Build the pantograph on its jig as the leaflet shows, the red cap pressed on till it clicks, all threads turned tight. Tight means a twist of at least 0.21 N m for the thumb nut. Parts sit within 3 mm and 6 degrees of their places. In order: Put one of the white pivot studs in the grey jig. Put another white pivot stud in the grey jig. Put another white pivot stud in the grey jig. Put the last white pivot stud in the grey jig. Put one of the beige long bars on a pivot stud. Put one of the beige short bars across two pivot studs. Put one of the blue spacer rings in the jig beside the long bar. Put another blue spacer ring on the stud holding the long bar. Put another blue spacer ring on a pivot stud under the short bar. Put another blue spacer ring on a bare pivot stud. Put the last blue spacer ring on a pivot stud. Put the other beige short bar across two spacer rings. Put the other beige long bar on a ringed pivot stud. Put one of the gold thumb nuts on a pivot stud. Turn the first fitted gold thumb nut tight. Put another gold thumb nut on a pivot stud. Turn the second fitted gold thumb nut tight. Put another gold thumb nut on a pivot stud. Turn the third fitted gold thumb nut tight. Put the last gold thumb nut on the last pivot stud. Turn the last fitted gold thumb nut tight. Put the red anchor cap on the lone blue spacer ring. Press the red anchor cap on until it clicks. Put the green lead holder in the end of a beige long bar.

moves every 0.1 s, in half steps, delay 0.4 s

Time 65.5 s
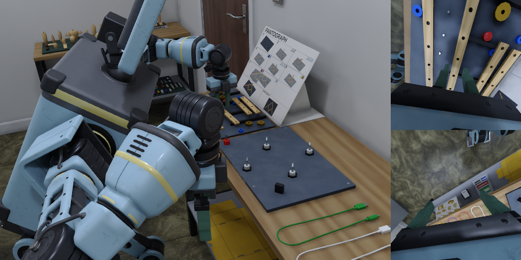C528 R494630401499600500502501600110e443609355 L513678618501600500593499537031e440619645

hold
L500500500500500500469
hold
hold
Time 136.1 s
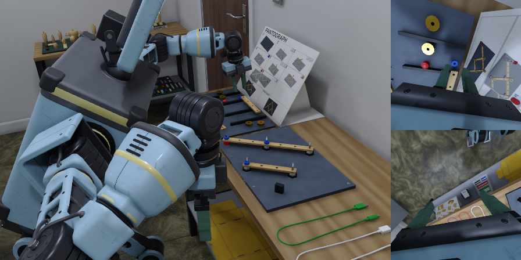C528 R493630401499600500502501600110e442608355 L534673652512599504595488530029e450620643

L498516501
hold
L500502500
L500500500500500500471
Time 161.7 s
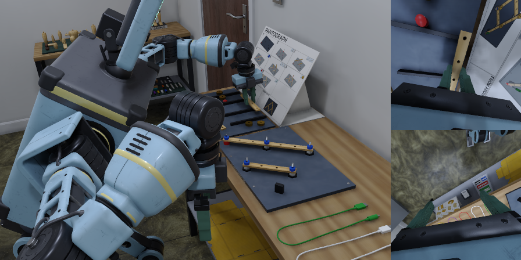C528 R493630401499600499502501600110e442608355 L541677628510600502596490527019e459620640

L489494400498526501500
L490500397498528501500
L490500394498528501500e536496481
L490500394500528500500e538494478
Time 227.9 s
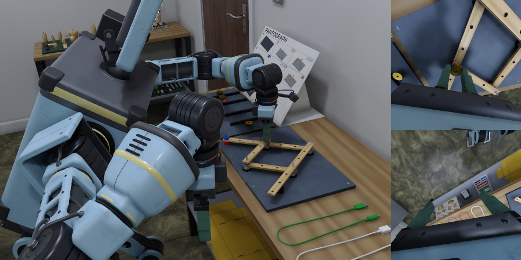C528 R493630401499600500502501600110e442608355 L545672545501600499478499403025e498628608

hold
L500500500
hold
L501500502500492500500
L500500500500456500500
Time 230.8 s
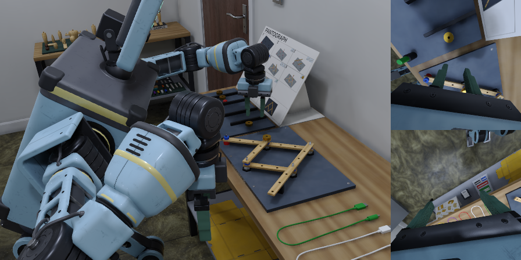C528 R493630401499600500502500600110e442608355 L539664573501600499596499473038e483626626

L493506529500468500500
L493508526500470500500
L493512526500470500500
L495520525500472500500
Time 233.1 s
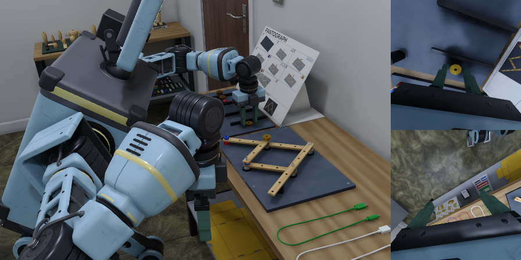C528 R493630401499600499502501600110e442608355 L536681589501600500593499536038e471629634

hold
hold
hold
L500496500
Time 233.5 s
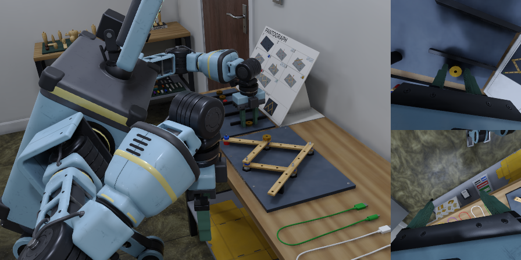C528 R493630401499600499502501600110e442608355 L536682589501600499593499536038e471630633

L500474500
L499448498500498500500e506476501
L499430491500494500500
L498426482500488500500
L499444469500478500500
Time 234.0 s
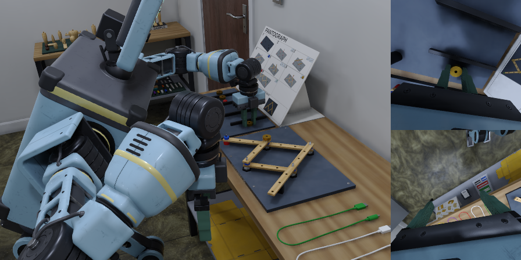C528 R493630401499600499502501600110e442608355 L536682589501600499593499536026e471630634

L497470459501470502500
L495486453500466500500
L494494451500464500500
L494498451498464501500
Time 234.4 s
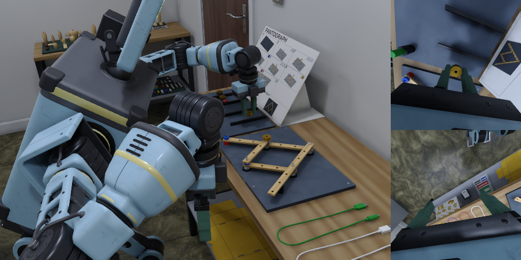C528 R493630401499600499502501600110e442608355 L535669587501600499592499540026e473626633

L494500451498464501500
L494502451500464500500
L494502451500464500500
L494500451500464500500
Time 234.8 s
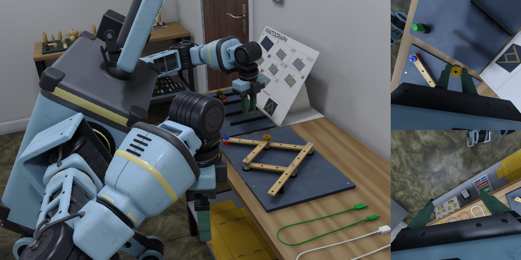C528 R494630401499600499502501600110e442608355 L534664577501600500579499561026e478625630

L494500451500464500500e525498476
L496500450500464500500
L496500450500464500500
L494500451500462500500
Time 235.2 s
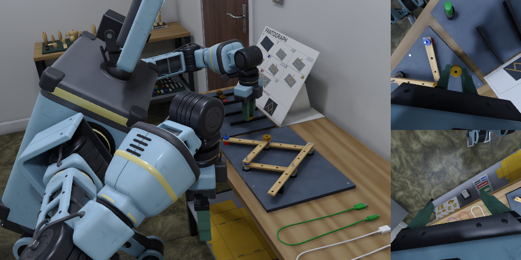C528 R493630401499600499502501600110e442608355 L533664567501600499559500580026e484627625

L494498451497462499500e524492475
L494498451497464499500e524480475
L494500451500464500500e525486472
L496500450500464500500
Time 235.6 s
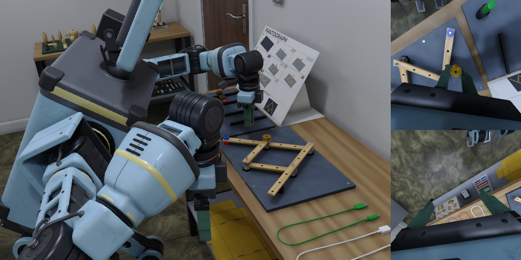C528 R493630401499600499502501600110e442608355 L532664556500600500535500593026e489627619

L496500450500464500500
L494500451500464500500
L494500451500462500500
L494500451500462500500
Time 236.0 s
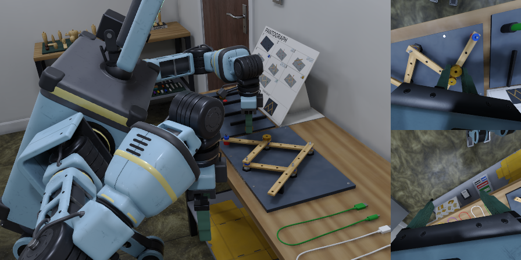C528 R493630401499600499502501600110e442608355 L530664545500600499508501600026e495625613

L494500451500464500500
L495500453500466500500
L495502456500468500500
L495504460499470498500
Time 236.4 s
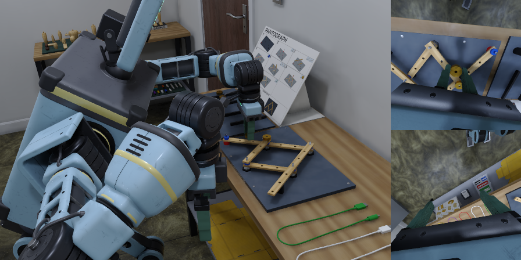C528 R493630401499600499502501600110e442608355 L529664534500600499480501598026e500626605

L496506464499474498500e511498473
L498508475498482501500
L499510484498488501500
L498508494500494500500
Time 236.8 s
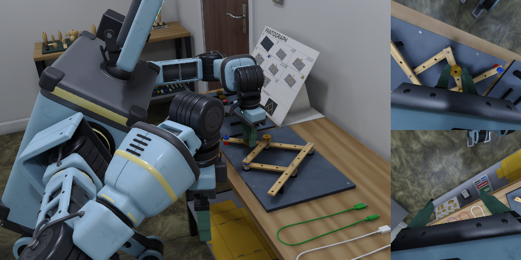C528 R493630401499600499502501600110e442608355 L528665524500600499456501590026e505627597

hold
L500500500
hold
hold
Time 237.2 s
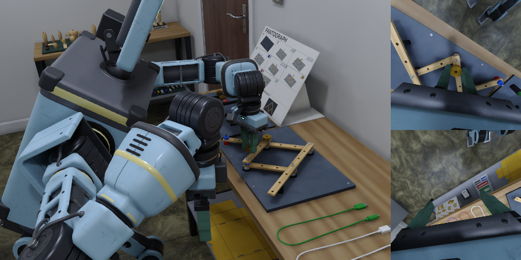C528 R494630401499600499502501600110e442608355 L527666518500600498443501582026e506627593

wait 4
L499502498
L495504496
L494506494
L494506494
L491506494
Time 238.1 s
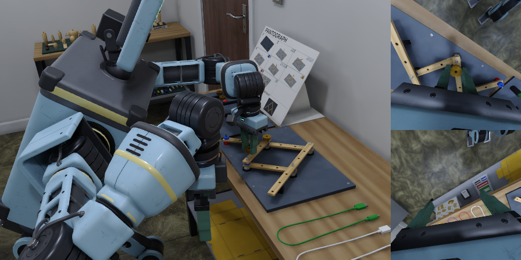C528 R493630401499600500502501600110e442608355 L527667518500600499442501582026e506627592

L491508494
L495510496
L499510498
L500510500
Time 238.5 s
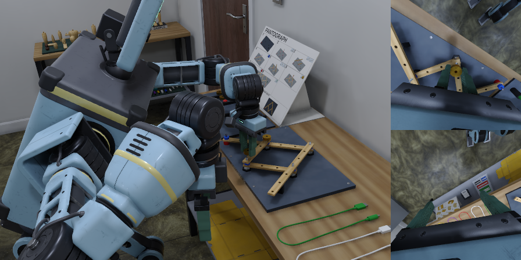C528 R493630401499600500502501600110e442608355 L526668517500600499442501582026e506628592

L501510502
L501508502
L500508500
L500506500
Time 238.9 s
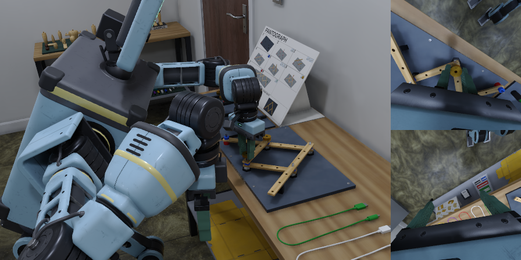C528 R493630401499600500502501600110e442608355 L525670516500600499442501582026e506629591

L500504500
L500500500
hold
hold
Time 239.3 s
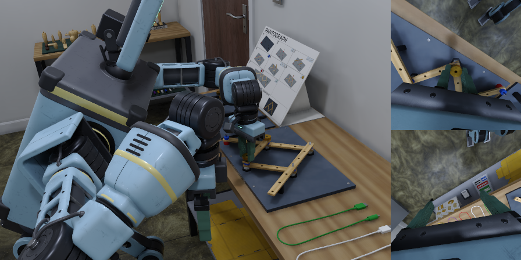C528 R493630401499600499502501600110e442608355 L525672516500600499442501582025e506630591

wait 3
L500500500500518500500
L500502500500550500500
L500502500500572500500
L500502500500578500500
L500502500500580500500
L500502500500580500500
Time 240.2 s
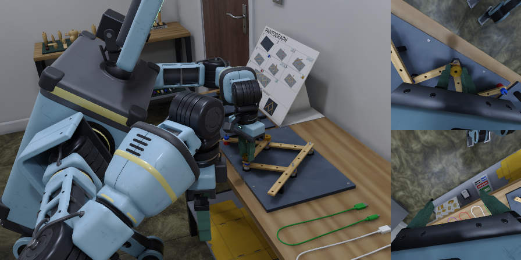C528 R493630401499600499502501600110e442608355 L525672516500600499446501584025e506630591

L500502500500580500500
L500502500500580500500
L500502500500580500500
L500502500500580500500
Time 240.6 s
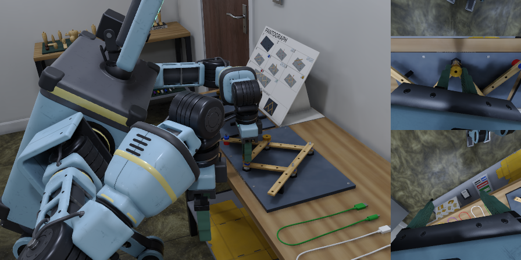C528 R493630401499600500502501600110e442608355 L525672516500600499500501600025e506630591

L500502500500580500500
L500502500500580500500
L500502500500580500500
L500500500500580500500
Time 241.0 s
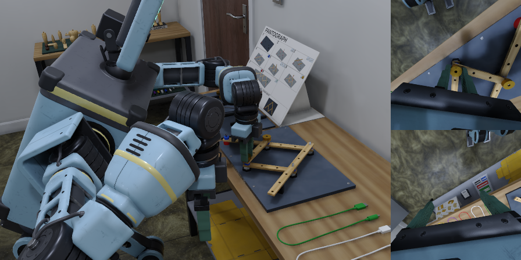C528 R493630401499600500502501600110e442608355 L525672516500600499557501582025e506629591

L500502500500580500500
L500502500499580498500
L501502502499582498500
L501502502500582500500
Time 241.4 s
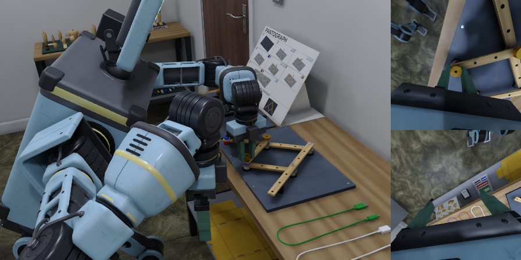C528 R493630401499600500502501600110e442608355 L525672516500600499593500536025e506629592

L500502500500580500500
L500502500502580499500
L500500500499580498500
L501500502499580498500
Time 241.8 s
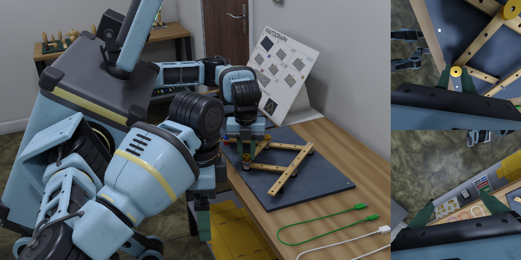C528 R493630401499600500502501600110e442608355 L525672516500600498597499476025e506629592

L501502502500580500500
L500502500500580500500
L500504500500580500500
L500504500499580498500
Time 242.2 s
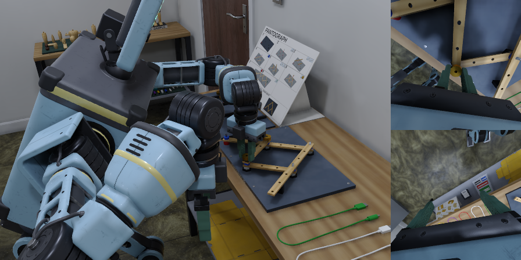C528 R493630401499600500502501600110e442608355 L525672516500600498566499425025e506628592

L500502500499580498500
L500502500500580500500
L502502499500580500500
L502502499500580500500
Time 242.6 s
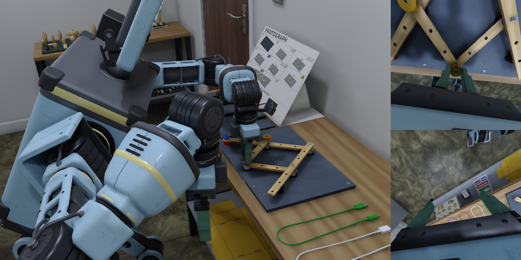C528 R493630401499600500502501600110e442608355 L525672516500600498512498401025e506628592

L500502500500580500500
L500502500499582498500
L500502500499574498500
L500502500500544500500
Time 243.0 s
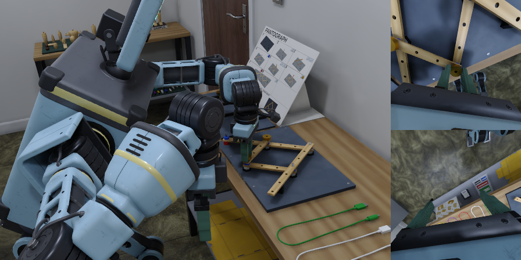C528 R493630401499600500502501600110e442608355 L525672516500600499454499411025e506628592

hold
hold
hold
L500500500
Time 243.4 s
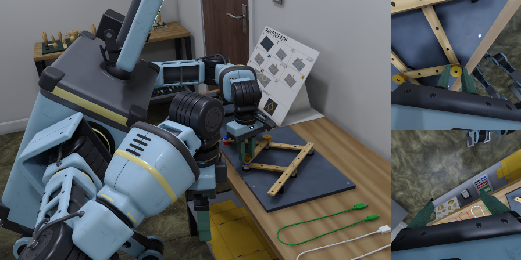C528 R493630401499600500502501600110e442608355 L525672516501600499412500452025e506627592

L502498499500492500511
L502498499500454500500
L500500500500414500500e500500500
L500500500500396500500
L500498500500392500500
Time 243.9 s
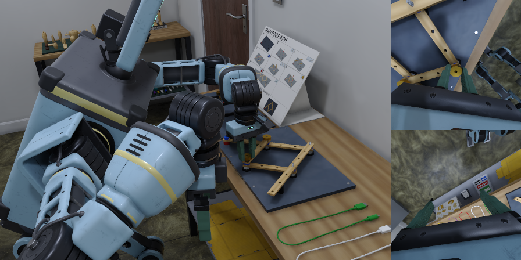C528 R493630401499600500502501600110e442608355 L525672516500600499409500458025e506627592

L499500498500392500500
L500502500500392500500
L500500500500392500500e500502500
L500500500500392500500
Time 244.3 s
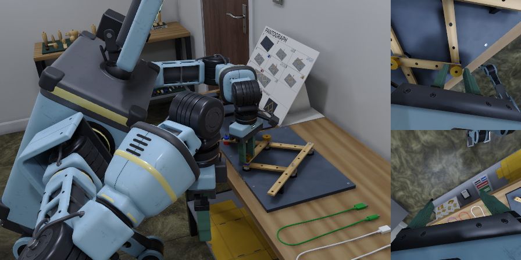C528 R493630401499600500502501600110e442608355 L525672516500600499443499418036e506628592

L500500500500392500500
L500500500500392500500
L500500500501392502500e501502497
L500500500501390502500
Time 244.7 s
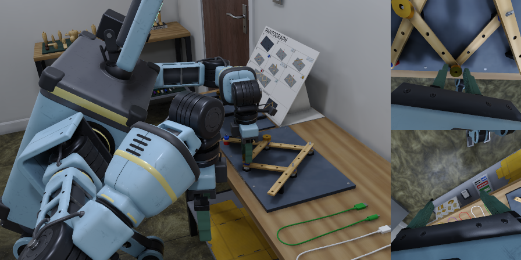C528 R494630401499600499502501600110e442608355 L525672516501600499521498402036e506629592

L500500500500390500500
L500502500500392500500e499496503
L500500500500392500500e502480503
L500498500500392500500
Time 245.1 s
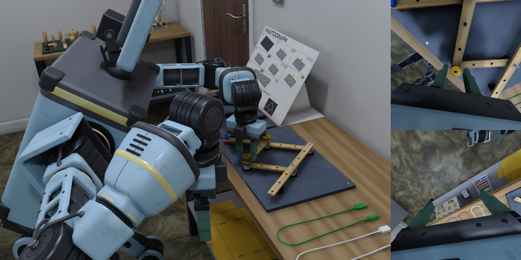C528 R493630401499600499502501600110e442608355 L525672516501600499585499448036e506631591

L498500501500392500500
L500500500500392500500
L500500500500392500500e501502497
L500500500500392500500
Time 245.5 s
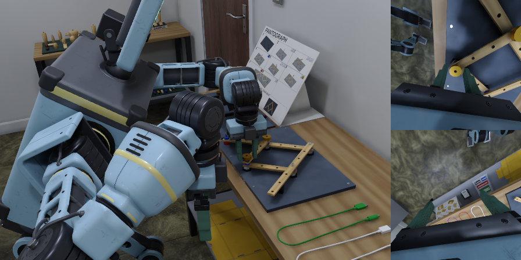C528 R494630401499600499502501600110e442608355 L525672516501600499596500527036e506629591

L500500500500392500500
L500502500498392501500e501488502
L500500500500392500500
L500498500500390500500e499494503
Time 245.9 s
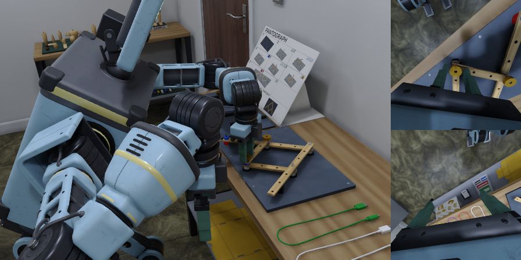C528 R493630401499600499502501600110e442608355 L525672516501600499547500588036e506631591

L499500498500392500500
L501500502500392500500
L500500500500392500500e500506500
L500500500500406500464
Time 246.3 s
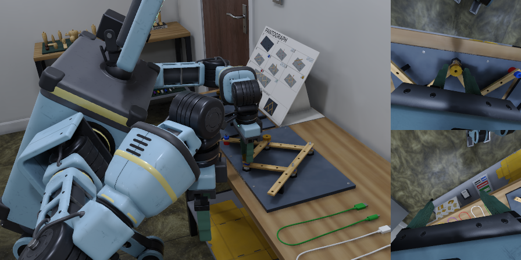C528 R493630401499600499502501600110e442608355 L525672516500600499468501595036e506630591

L500500500500482500500
L500500500500564500500
L500500500500602500500e501488502
L500500500500608500500
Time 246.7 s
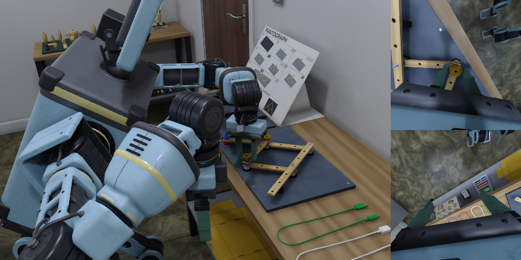C528 R493630401499600499502501600110e442608355 L525672516500600499409501542036e506631591

L500500500500608500500
L500500500500608500500
L500500500500608500500e501490502
L500500500500608500500
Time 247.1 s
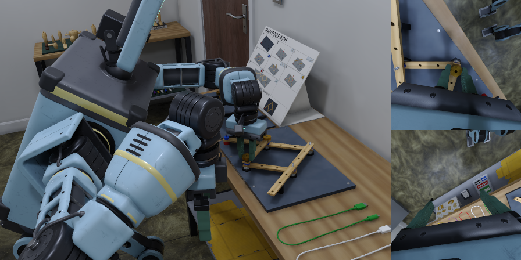C528 R494630401499600499502501600110e442608355 L525672516500600499422501563025e506630591

L500500500500610500500
L500500500500610500500
L500500500500608500500e499492503
L500500500500608500500
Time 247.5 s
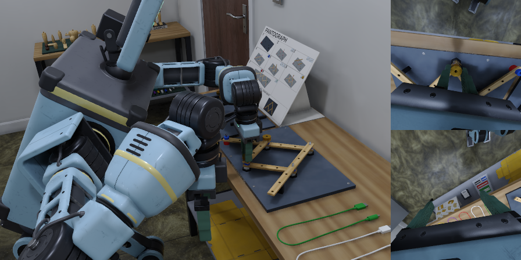C528 R494630401499600499502501600110e442608355 L525672516501600499492501600025e506629592

L500500500500608500500
L500500500500608500500e501490502
L500500500500608500500
L501500502500608500500
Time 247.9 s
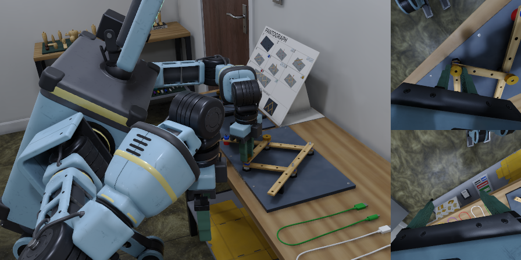C528 R494630401499600500502501600110e442608355 L525672516501600499567501574025e506628592

L501500502499610498500
L501500502499610498500
L500500500501608497500e502488499
L500500500501608497500
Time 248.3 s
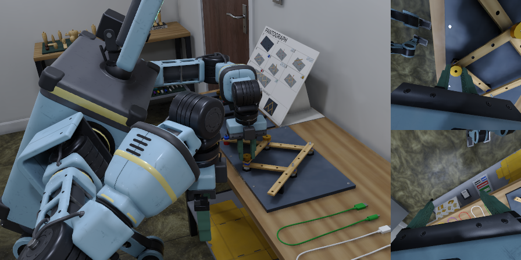C528 R493630401499600500502501600110e442608355 L525672516500600498600500502025e507626592

L500500500502608499500
L501500502500608500500
L501500502500610500500
L501500502499610498500e499492503
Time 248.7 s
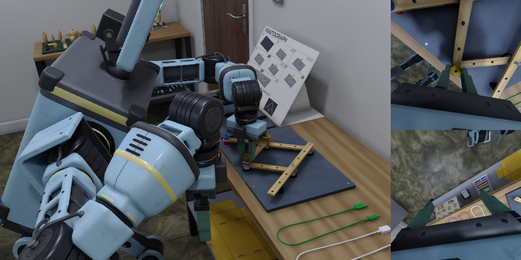C528 R493630401499600499502501600110e442608355 L525672516500600498570499429025e507625592

L502500499499608498500
L502500499500608500500
L502500499500608500500
L500500500499602498500e499492503
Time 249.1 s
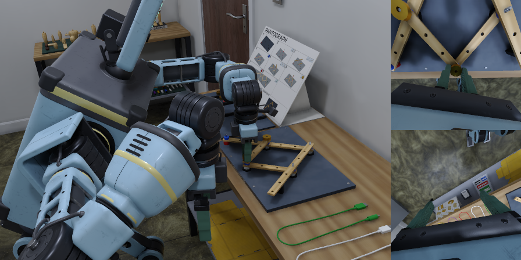C528 R493630401499600500502501600110e442608355 L525672516500600499496498400025e507625592

L500500500499564498500
hold
hold
hold
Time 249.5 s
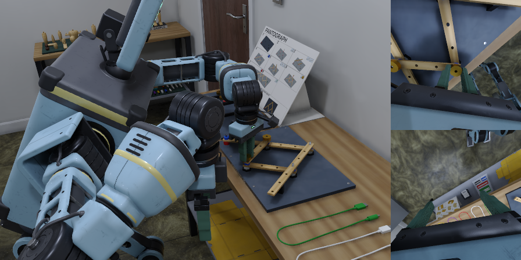C528 R493630401499600499502501600110e442608355 L525672516499600499425499434025e507624592

L502500499500456500511
L502500499500410500500
L500500500500392500500
L498500501500392500500e499500503
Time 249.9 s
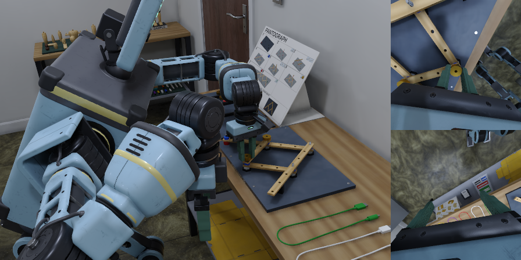C528 R493630401499600499502501600110e442608355 L525672516500600499409499458025e507623593

L500500500500392500500
L500500500500392500500
L500500500501392502500
L500500500501392502500e500500500
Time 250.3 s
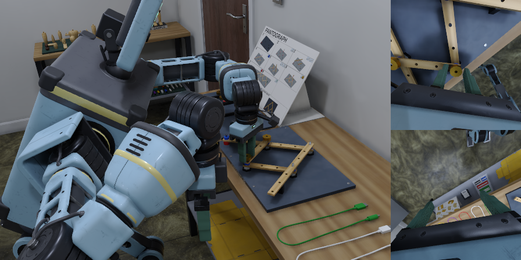C528 R494630401499600500502501600110e442608355 L525672516500600498443499418036e507624592

L500500500500392500500
L500500500500392500500
L500502500500392500500
L500500500500392500500e501500497
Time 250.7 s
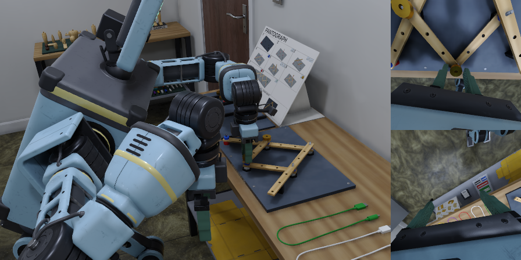C528 R493630401499600499502501600110e442608355 L525672516500600498521498402036e507625592

L500500500501392502500
L500500500501392502500
L500500500500392500500
L500500500500392500500e500502500
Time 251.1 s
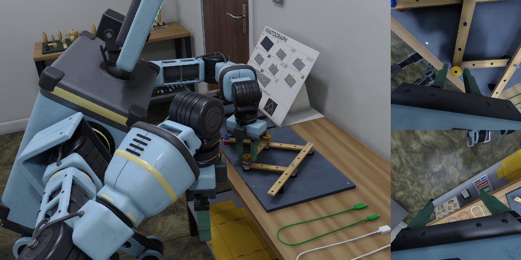C528 R493630401499600499502501600110e442608355 L525672516501600498585499448036e506626592

L500500500500392500500
L500500500500392500500
L498500501501392502500
L500500500501390502500e500502500
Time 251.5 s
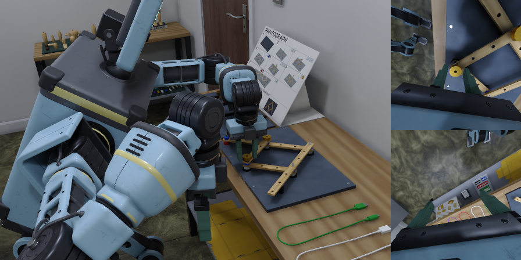C528 R494630401499600500502501600110e442608355 L525672516501600499597500526036e506627592

L500500500500390500500
L500500500500392500500
L500500500500392500500
L500500500500392500500e501502497
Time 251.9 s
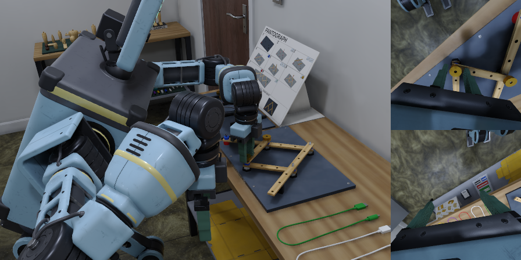C528 R493630401499600500502501600110e442608355 L525672516500600499548501588036e506628592

L500500500500392500500
L500500500500392500500
L500500500500392500500
L500500500500406500464
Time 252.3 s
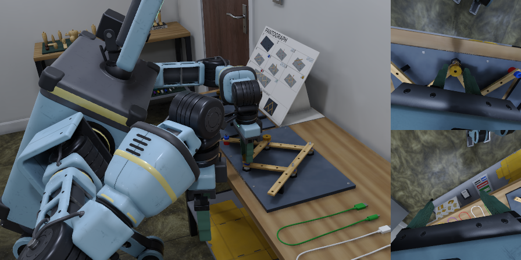C528 R493630401499600499502501600110e442608355 L525672516500600499468501595036e506630592

L500500500500482500500e500498500
L500500500500564500500
L500500500500602500500
L500500500500608500500
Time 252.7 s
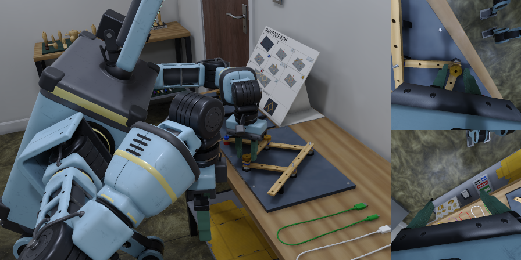C528 R493630401499600499502501600110e442608355 L525672516500600499409501542036e506631591

L500500500500608500500e501488502
L500500500500608500500
L500500500500608500500
L500500500500610500500
